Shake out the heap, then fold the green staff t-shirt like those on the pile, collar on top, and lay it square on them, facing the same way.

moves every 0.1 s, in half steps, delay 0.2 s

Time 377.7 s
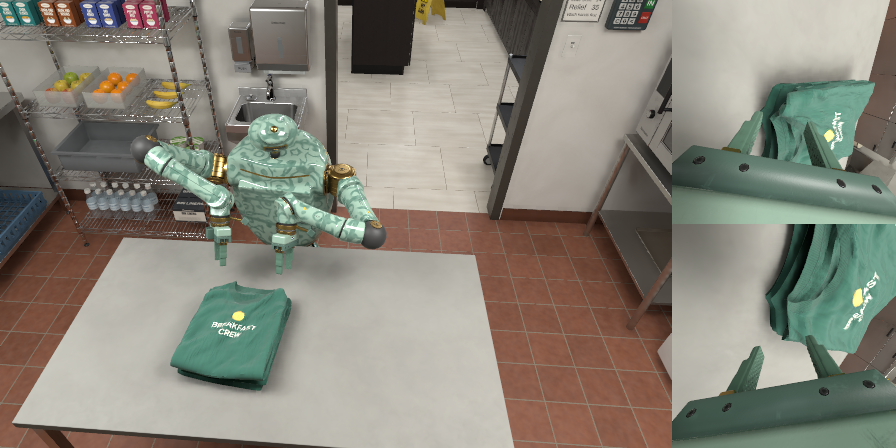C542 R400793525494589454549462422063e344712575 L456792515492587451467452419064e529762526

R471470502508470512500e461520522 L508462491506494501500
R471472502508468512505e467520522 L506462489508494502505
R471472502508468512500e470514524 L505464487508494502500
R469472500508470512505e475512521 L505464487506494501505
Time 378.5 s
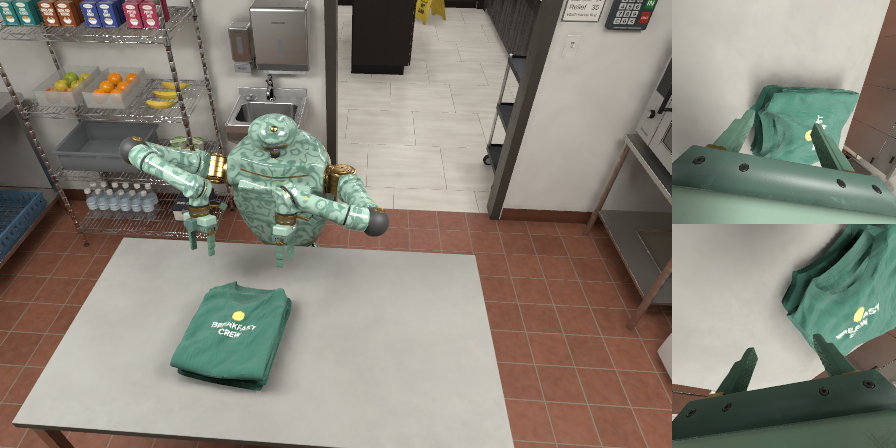C542 R388780525498593463584481449083e329719585 L459776511494591459475459412083e531749528

R468476497508468512500e487508514 L504464480506494501500
R465476499508470512504e486514509 L504464478506494501505
R464478497508470512500 L503466476506494501500
R464480497508470510505 L503468476505496503505
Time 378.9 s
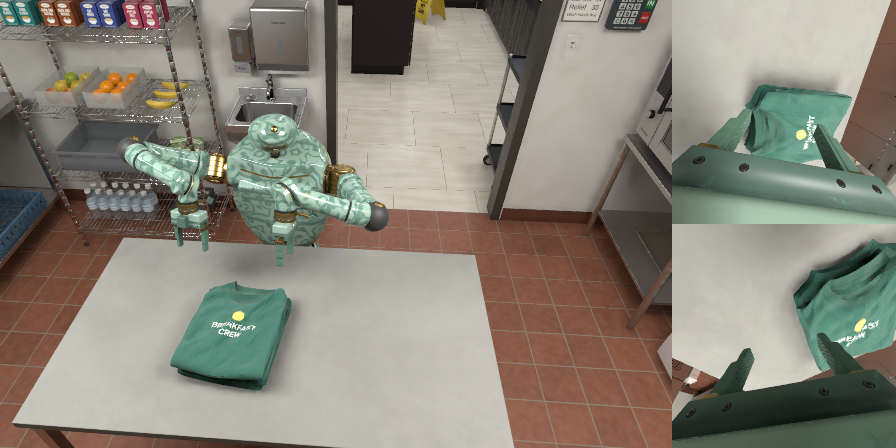C542 R380775525498595469596492471092e325722589 L460768506495593464480464409093e530743529

R466480497508470510500 L503468476505496503500
R466482495508470512503 L503468476504494501500
R471486494506476509500 L500474480504494501500
R478490496505482507500 L499482484
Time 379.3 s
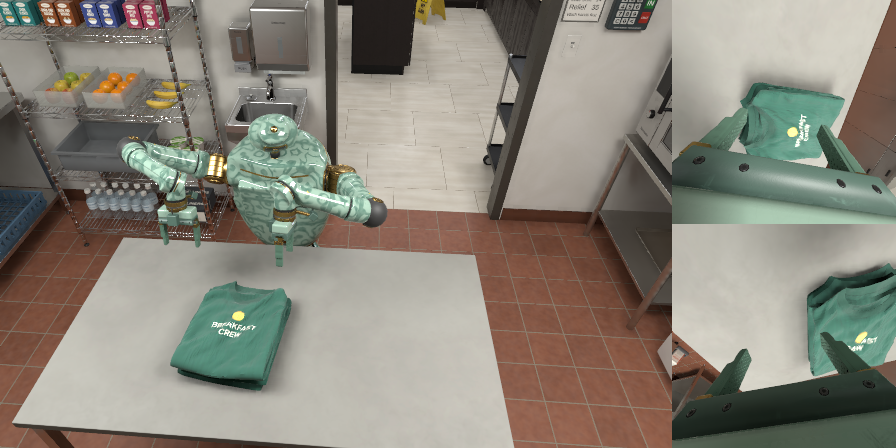C542 R373771524498596474600499490100e324722590 L460762501495595468483468407098e529740529

R488494500501490504500 L502490492502498500500
L502496498500500500503
hold
hold
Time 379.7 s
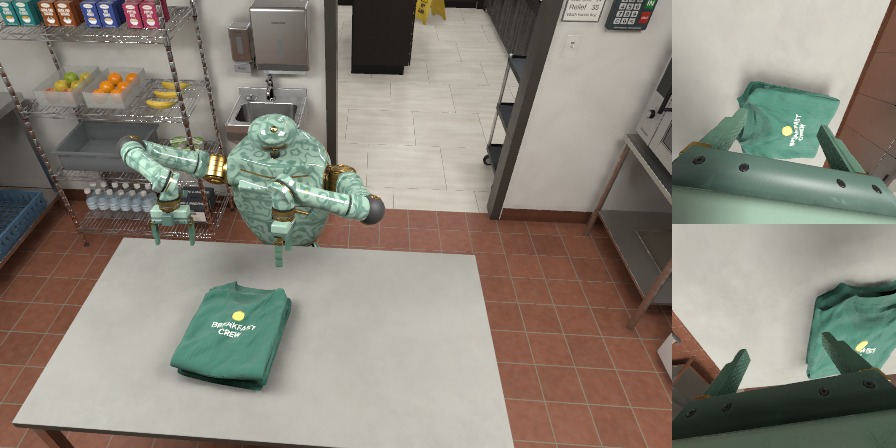C542 R369770523497597476600504502100e324722591 L460759498495595470485470406101e527738529

hold
hold
hold
hold
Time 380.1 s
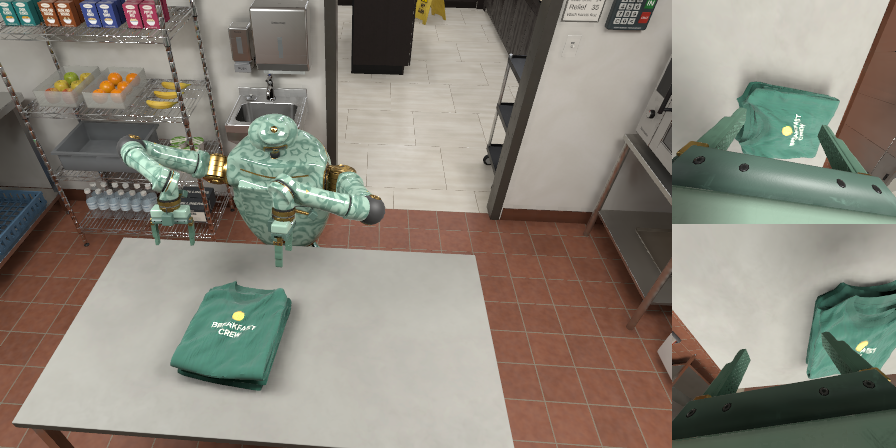C542 R369770523497597476600504502100e324722591 L460759498495595470485469406101e527738529

hold
hold
hold
hold
